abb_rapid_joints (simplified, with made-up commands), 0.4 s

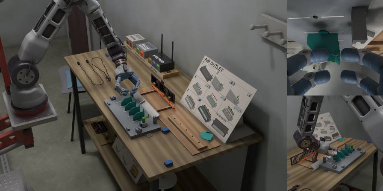R joints -1 34 121 -68 61 58, 756 -197 75, -8 -81 -58, 100 -7 -3, 15, tips 19 -16 131, 18 16 131, -18 15 131, -18 -15 131. Torso joints 323. Base. Camera 175 -1574 980, 37 77 -52, 90 -44 -1
MoveAbsJ [-0.7,33.8,120.9,-68.0,60.6,58.4], v10, fine, tool0;
g_MoveTo 15.3;
Set_thumb [18.8,-15.6,130.9];
Set_index [18.4,15.7,130.7];
Set_middle [-18.4,15.5,130.7];
Set_ring [-18.4,-15.4,130.8];
Set_torso [322.8];
Set_base [0.0,0.0,0.0];

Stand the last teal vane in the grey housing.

MoveAbsJ [5.4,31.0,114.2,-61.0,59.3,61.4], v150, fine, tool0;
g_MoveTo 13.8;
Set_thumb [18.8,-15.0,130.8];
Set_index [18.4,15.2,130.6];
Set_middle [-18.4,14.5,130.7];
Set_ring [-18.4,-15.5,130.9];
Set_base [0.0,-0.1,0.0];
